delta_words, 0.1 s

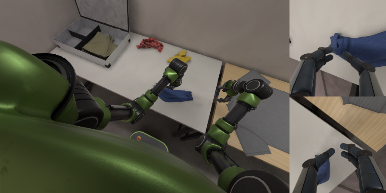R 488 650 306, 0 100 0, 24 0 -97, 14, tips 0 -16 146, 12 15 147, -12 15 147. L 147 691 426, -36 88 30, 71 47 -52, 22, tips 0 20 146, 12 -19 146, -12 -19 147. Base. Head 26 64. Camera 782, 0 90 43, 100 0 0

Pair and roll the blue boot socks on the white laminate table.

R open 1t500500500i500500500m500500500 L left 17 up 1 away 12 tipnear 5 tipright 6 close 1t500501499i500500500m500500500 B500500500
